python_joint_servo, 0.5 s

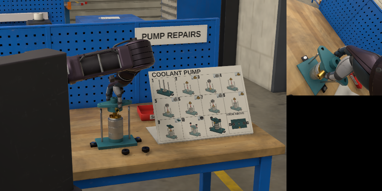R joints 71 124 -93 95 120 -37 -34, 220 -597 170, 0 0 -100, 98 -19 0, 52, tips 13 7 105, 21 72 105, 5 71 105, -8 35 47, -18 34 43. Torso joints 676. Base. Camera -1015 493 712, 67 -68 -30, -71 -70 0
arm.servo_j([1.243, 2.167, -1.632, 1.651, 2.092, -0.645, -0.587])
arm.gripper.move(0.052)
arm.move_thumb(0.013, 0.007, 0.105)
arm.move_index(0.021, 0.072, 0.105)
arm.move_middle(0.005, 0.071, 0.105)
arm.move_ring(-0.008, 0.035, 0.047)
arm.move_little(-0.018, 0.034, 0.043)
torso.move(0.676)
base.move(0.000, 0.000, 0.000)

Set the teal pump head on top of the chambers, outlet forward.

arm.servo_j([1.246, 2.158, -1.664, 1.650, 2.087, -0.610, -0.574])
arm.gripper.move(0.037)
arm.move_thumb(0.016, 0.046, 0.094)
arm.move_index(0.018, 0.052, 0.102)
arm.move_middle(0.005, 0.052, 0.100)
arm.move_ring(-0.008, 0.034, 0.048)
arm.move_little(-0.018, 0.033, 0.044)
